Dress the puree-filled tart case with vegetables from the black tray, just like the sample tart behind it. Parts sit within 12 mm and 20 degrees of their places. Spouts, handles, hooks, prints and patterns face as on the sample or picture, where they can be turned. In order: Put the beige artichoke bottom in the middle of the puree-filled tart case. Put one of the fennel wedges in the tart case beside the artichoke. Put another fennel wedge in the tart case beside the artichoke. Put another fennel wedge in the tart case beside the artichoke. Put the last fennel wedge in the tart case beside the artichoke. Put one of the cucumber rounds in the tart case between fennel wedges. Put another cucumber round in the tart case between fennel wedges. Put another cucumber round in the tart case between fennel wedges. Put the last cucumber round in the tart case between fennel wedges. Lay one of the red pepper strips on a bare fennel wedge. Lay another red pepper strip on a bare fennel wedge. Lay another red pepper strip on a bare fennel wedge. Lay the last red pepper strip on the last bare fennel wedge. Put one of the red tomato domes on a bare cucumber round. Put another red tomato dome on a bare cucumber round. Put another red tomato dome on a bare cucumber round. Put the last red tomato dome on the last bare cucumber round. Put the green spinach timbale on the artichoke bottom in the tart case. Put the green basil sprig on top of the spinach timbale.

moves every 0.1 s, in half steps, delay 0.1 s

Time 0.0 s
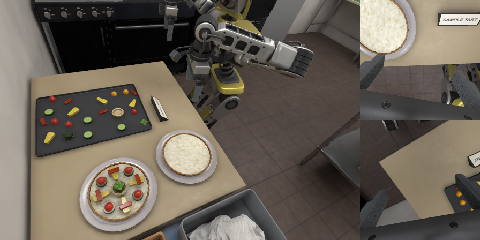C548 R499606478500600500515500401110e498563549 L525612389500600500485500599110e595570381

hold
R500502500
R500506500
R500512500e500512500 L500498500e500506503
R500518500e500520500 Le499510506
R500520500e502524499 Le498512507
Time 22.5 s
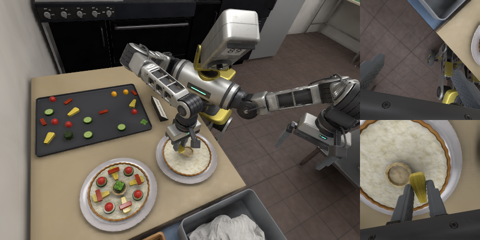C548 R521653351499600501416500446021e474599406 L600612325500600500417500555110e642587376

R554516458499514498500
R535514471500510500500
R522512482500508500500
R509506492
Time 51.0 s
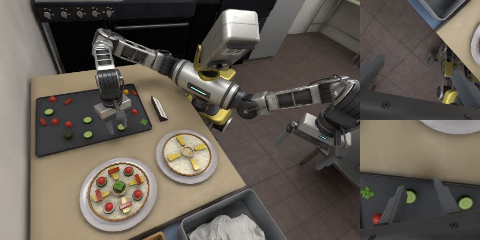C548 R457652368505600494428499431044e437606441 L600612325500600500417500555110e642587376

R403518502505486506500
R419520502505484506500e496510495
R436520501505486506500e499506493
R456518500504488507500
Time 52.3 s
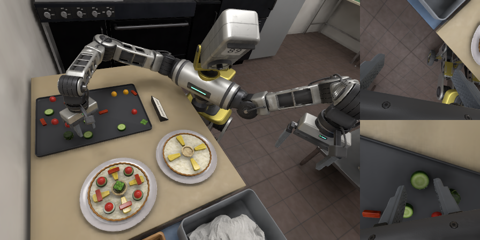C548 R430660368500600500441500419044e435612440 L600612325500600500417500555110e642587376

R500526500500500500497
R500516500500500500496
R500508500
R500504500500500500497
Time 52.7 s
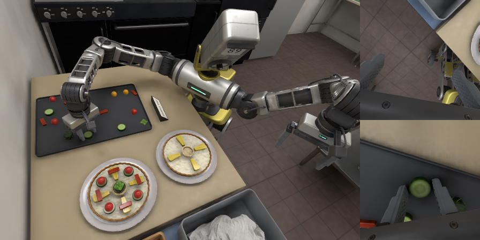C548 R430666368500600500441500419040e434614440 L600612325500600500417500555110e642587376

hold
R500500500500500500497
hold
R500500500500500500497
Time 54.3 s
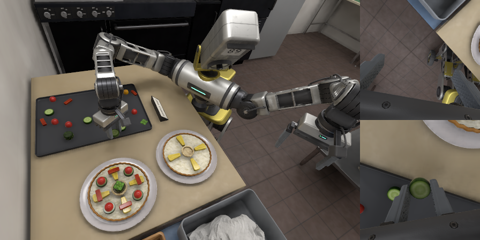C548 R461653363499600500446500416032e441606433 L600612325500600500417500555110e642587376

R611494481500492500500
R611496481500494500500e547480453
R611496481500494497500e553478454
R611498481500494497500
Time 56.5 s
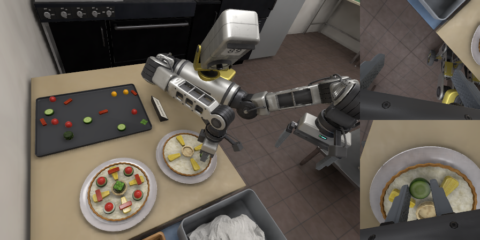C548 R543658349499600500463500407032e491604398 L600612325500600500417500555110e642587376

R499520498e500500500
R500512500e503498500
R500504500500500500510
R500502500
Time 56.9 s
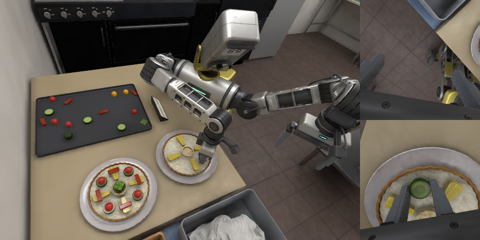C548 R543662349500600500463500407032e490604398 L600612325500600500417500555110e642587376

hold
hold
hold
R500486500
R497470500
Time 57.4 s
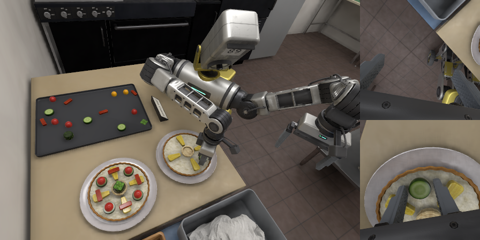C548 R543663349500600500463500407042e490604398 L600612325500600500417500555110e642587376

R481456508
R459450516
R429462527
R406480536
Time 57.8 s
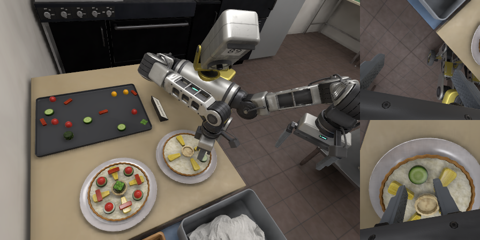C548 R539654350500600500463500407042e487601401 L600612325500600500417500555110e642587376

R395490540
R394494541
R394500541e413498559
R394502541e419502562
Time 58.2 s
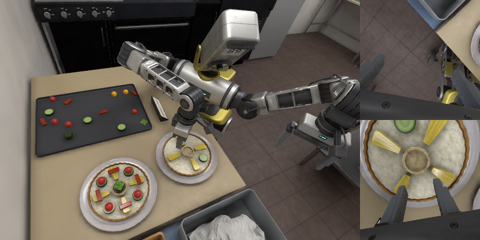C548 R517651359500600499463499407042e467598411 L600612325500600500417500555110e642587376

R395502540e426508564
R395506540e430514566
R395508540e434520568
R394512541e441524570
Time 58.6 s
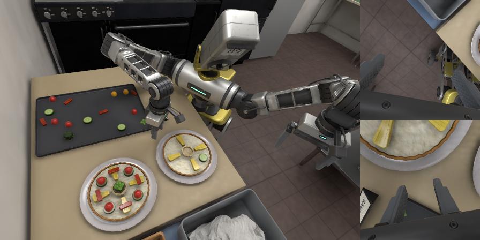C548 R494652368500600499463499407042e450600425 L600612325500600500417500555110e642587376

R395516540e448526569
R401518537e455528565
R413520533e465526558
R431522526
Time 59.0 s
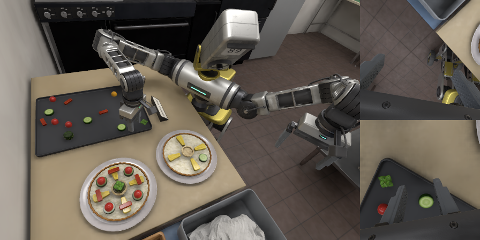C548 R472655376500600499463500407042e438606440 L600612325500600500417500555110e642587376

R453520518
R472516510
R488508505
R496502501
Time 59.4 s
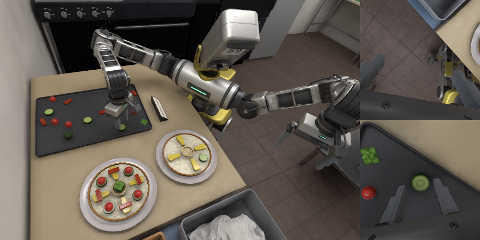C548 R461659381500600500463500407042e434610448 L600612325500600500417500555110e642587376

hold
hold
R500514500
R500528500
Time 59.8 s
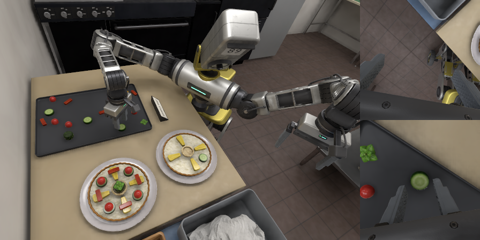C548 R460660381500600500463500407042e433610448 L600612325500600500417500555110e642587376

R500530500
R501524502500498500497
R500516500500500500496
R500508500
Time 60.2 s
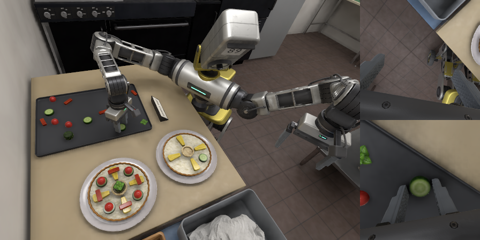C548 R460666381500600500464500407038e433613448 L600612325500600500417500555110e642587376

R500504500500500500497
hold
R500500500500500500497
hold
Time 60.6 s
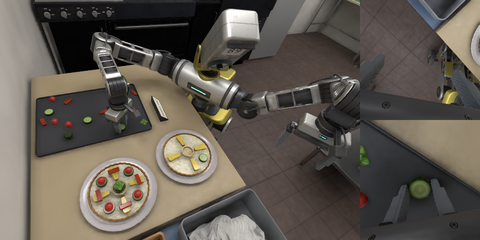C548 R460667381500600500464500407034e432613448 L600612325500600500417500555110e642587376

R502498499
R500488500
R502474499
R512458495
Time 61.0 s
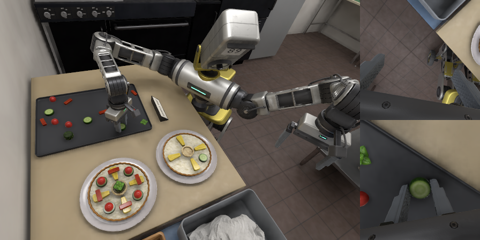C548 R460665381500600500464500407033e432613448 L600612325500600500417500555110e642587376

R527448488
R556456477e526464463
R581472467e537464444
R595484461e542470434
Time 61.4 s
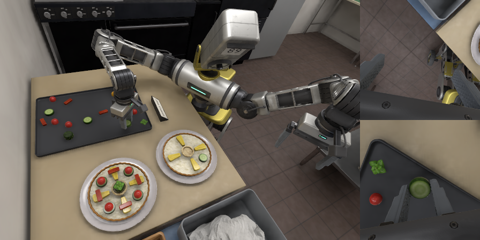C548 R469655377500600500464500407033e436608444 L600612326500600500417500555110e642587376

R597490461e546476431
R597494461e550478432
R597498461
R596502462
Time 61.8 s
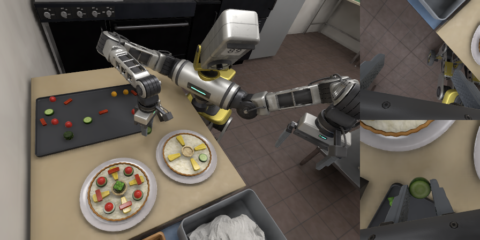C548 R490653369500600500464500407033e446602429 L600612325500600500417500555110e642587376

R590506465
R577512470
R562516475
R542514481
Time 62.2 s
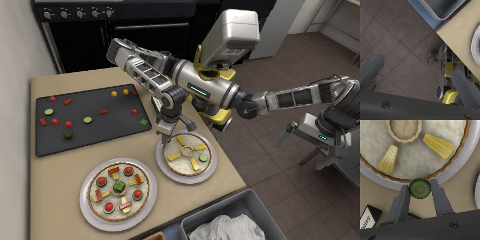C548 R508655361500600500464500407033e458600415 L600612325500600500417500555110e642587376

R524512491
R510508497
hold
hold
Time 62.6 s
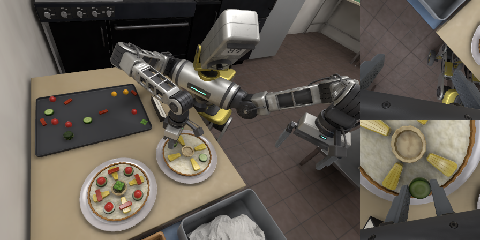C548 R513657359500600500464500407033e463601411 L600612325500600500417500555110e642587376

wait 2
R499510498
R499522498
R498524501502500499500
R498520501
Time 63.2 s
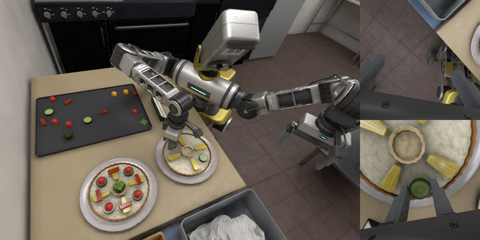C548 R513660359500600500464500407033e462602411 L600612325500600500417500555110e642587376

R500512500
R500506500500500500509e503496500
R500502500
hold
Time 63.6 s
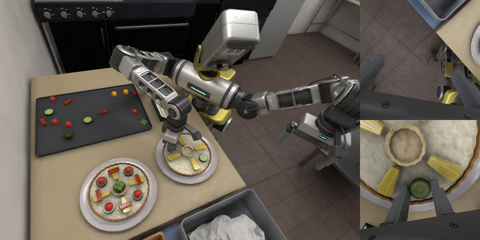C548 R513663359501600500464501407039e462603410 L600612325500600500417500555110e642587376

hold
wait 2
R500486500
R497470500
R483456504500506500500
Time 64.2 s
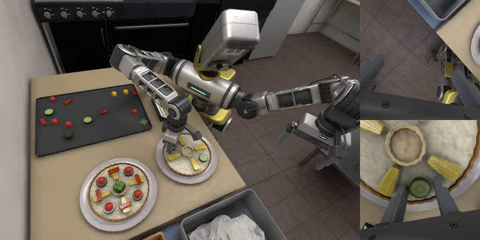C548 R513662359501600500464501407042e462602411 L600612325500600500417500555110e642587376

R461454509500514500500
R430466519500524500500
R405480524500532500500
R395490527500534500500
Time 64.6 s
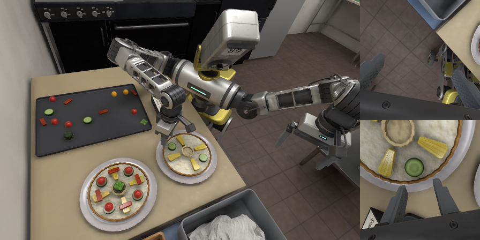C548 R504653362501600500454501411042e457599417 L600612325500600500417500555110e642587376

R395494527501534502500e450500562
R395496527501534502500e456502563
R395496527500534500500e459508560
R394498528500536500500e462512557
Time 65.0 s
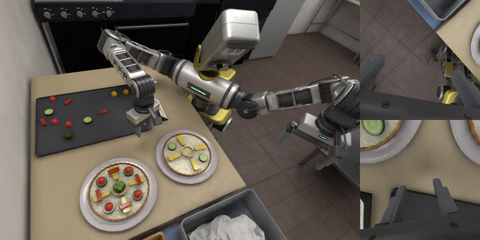C548 R481651368501600500433501426042e446600430 L600612325500600500417500555110e642587376

R394500528501536502500e468514555
R394500525501534502500e473514549
R394500525501534502500e477514545
R395502527500534500500
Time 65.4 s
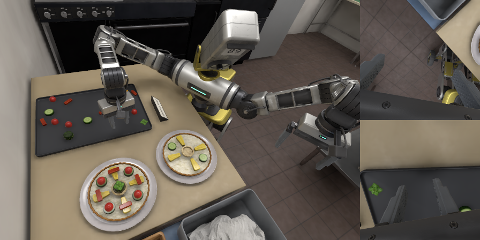C548 R458651374501600500416501446042e438603443 L600612325500600500417500555110e642587376

R395504527500534500500
R395504527501534502500
R395506527500534503500
R395506527500534503500
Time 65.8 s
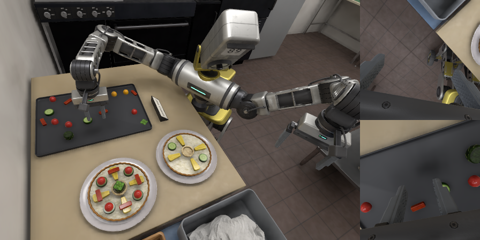C548 R435652380501600500405501470042e434607451 L600612325500600500417500555110e642587376

R395508527500534500500e495508512
R395510527500534500500
R397510526501534502500
R397514526501534502500
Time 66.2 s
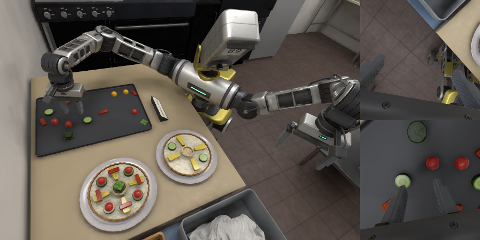C548 R412653386501600500400501496042e433610454 L600612325500600500417500555110e642587376

R401516525500534503500
R416516520500534503500
R430518516501532502500
R452516511501526502500
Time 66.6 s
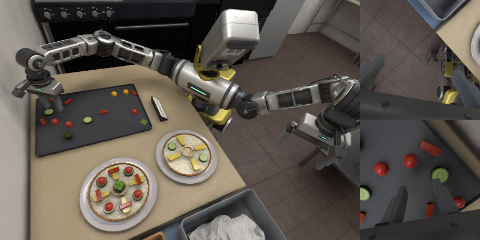C548 R391656392500600500402500522042e432613449 L600612325500600500417500555110e642587376

R469512507498520501500
R478508508
R484506508501512494500
hold
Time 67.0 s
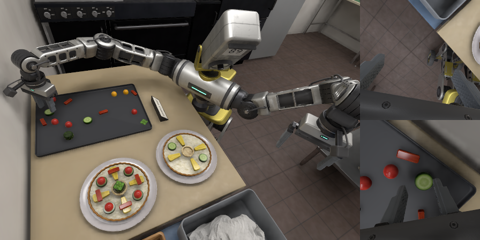C548 R385659392495600500405496531042e432615448 L601613325500600500416500555110e642587376

R494502508
R495504509500514484500
R495518512499520477500
R494532518498526473500
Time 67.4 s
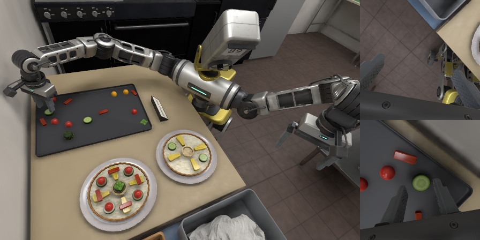C548 R384659392493600500405494531042e432615448 L601612325500600500417500555110e642587376

R491544520501526473500
R491552523504522473497
R491510502499500498510 B500500500
R542520481500498469503 B500500500
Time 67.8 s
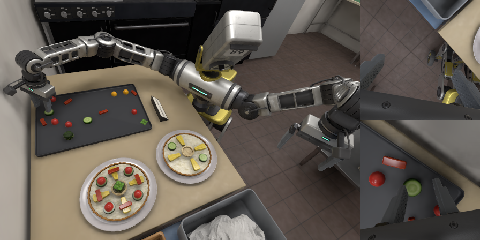C548 R376659395475597498409477534039e431614454 L602613325499600500416499555110e642587377

B500500502
R563516463497508456500 L508504494
R534500485 L507498502
R512502495
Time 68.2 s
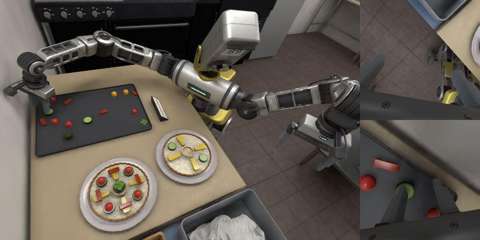C548 R379661393481598498406483531042e431615452 L601613325500600500416500555110e642587376

R502498506499504493500 L497502500
R505496506496502493500
R510492502490496490500 L497500500
R511488501484488490500 L497500500
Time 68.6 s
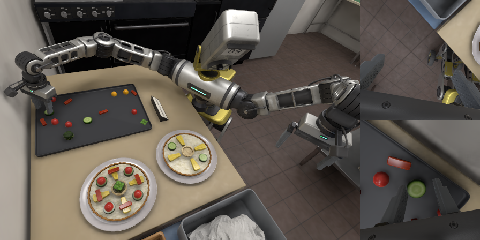C548 R382661392488599496406490532042e431615452 L601612326500600500416500555110e642587377

R513490500480482488500
R514494499479482484500
R514498499480482485500
R512498498483486488500
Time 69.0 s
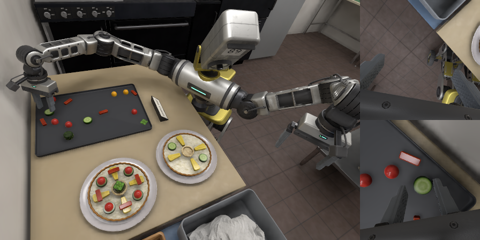C548 R385659392499598482402503521042e430617458 L600612326500600500416500555110e642587376

R507500499491492492500
hold
hold
hold
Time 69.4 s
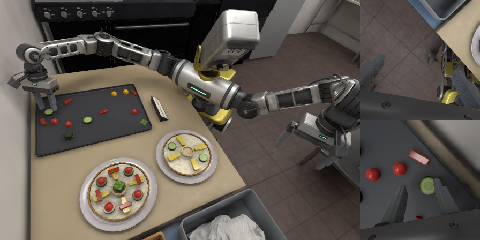C548 R386659392506596474401510514042e429619460 L600612326500600500416500555110e642587376

R488502505502498512500
R481506508504494520500
R487516506503496516500
R496526501
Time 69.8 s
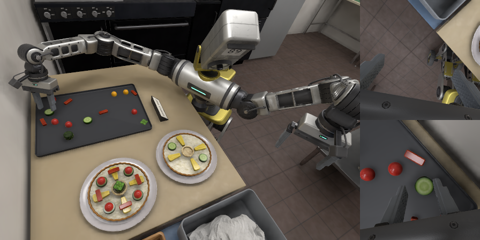C548 R384660393499597476401502512042e429619461 L600612326500600500416500555110e642587376

R498528501
R500524500500500500497
R500514500500500500496
R500506500
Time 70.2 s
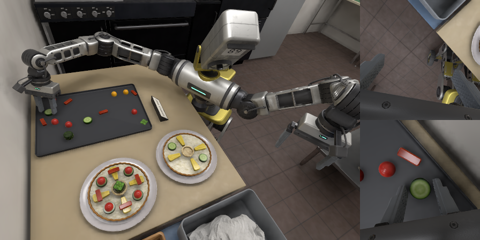C548 R384665393497597476401499511039e429621463 L600612326500600500416500555110e642587376

R500502500500500500497
hold
R500500500500500500497
hold
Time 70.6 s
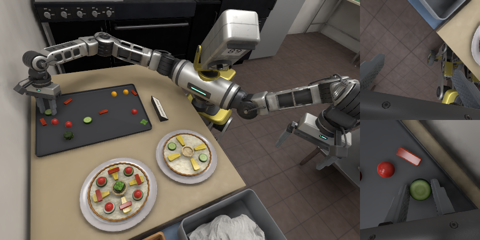C548 R384666393497597476401499511035e429621463 L600612326500600500416500555110e642587376

hold
hold
R500486500
R503470500
R519456492500502500500
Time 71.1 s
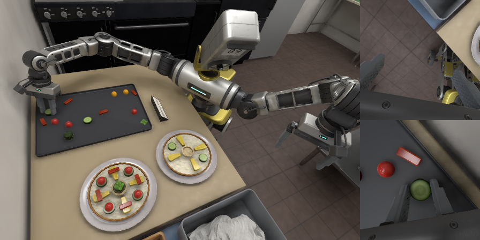C548 R384665393497597476401500511033e429621463 L600612326500600500416500555110e642587376

R541452484
R571462473500504500500
R590478465500504500500e506480511
R600486461500504500500
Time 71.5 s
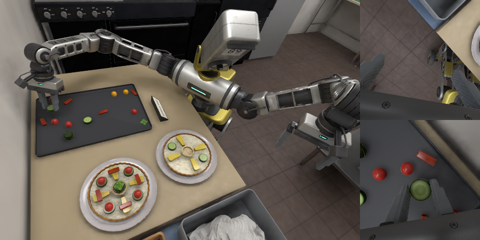C548 R393656389496597476401499513033e430617464 L600612326500600500416500555110e642587376

R603490459500506500500
R603492459500506500500
R603492459502506499500
R605492460e511474473
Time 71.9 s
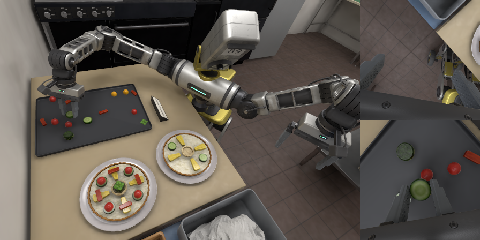C548 R415653380494597476402499517033e431613463 L600612326500600500416500555110e642587376

R605494460499504498500e514470467
R602496460499506498500
R602496460499506498500
R603496459500506500500
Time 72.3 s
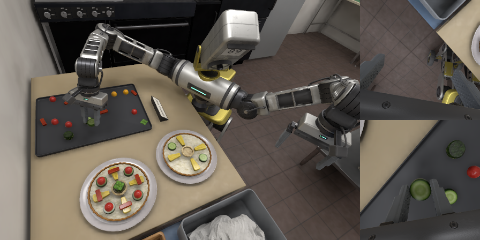C548 R437652372494597477402499521033e434607456 L600612326500600500416500555110e642587376

R603498459
R603498459499504498500
R603500462499506498500e540468438
R603500462502506499500
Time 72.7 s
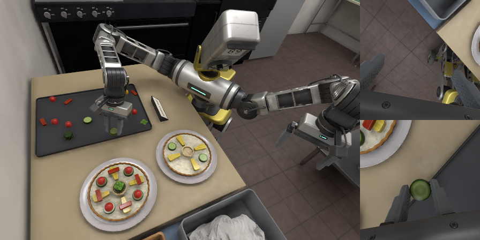C548 R460651362493597477403499525033e439602443 L600612325500600500416500555110e642587376

R603500459500506500500
R603502459499504498500
R602504460499504498500
R602504460500506500500
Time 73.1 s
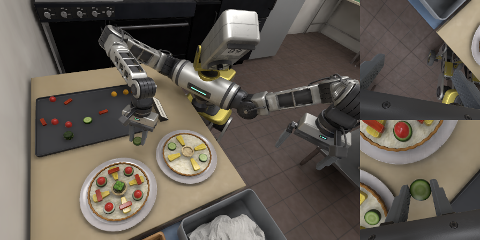C548 R483652354492597477404499529033e450596428 L600612325500600500416500555110e642587376

R603506459500506500500
R602510460499504498500e577494442
R597512461499504498500
R584514467500504500500
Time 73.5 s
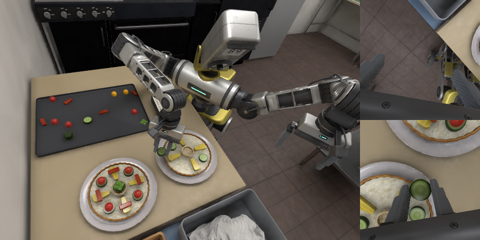C548 R505653345492597478405499533033e466595414 L600612325500600500416500555110e642587376

R569516474500504500500
R549514480499504498500 L500500500
R531510487499504498500
R513506494
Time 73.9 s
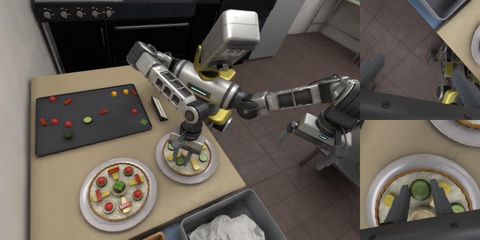C548 R520656339491597478407500536033e479596406 L600612325500600500416500555110e642587376

hold
hold
R500510503498498501500
R501520502
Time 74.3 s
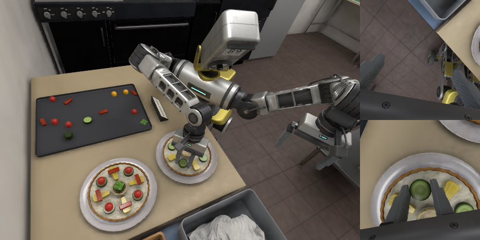C548 R522657338491597478407500537033e480597405 L600612326500600500416500555110e642587376

R500522500
R500518500
R500512500
R500506500500500500509
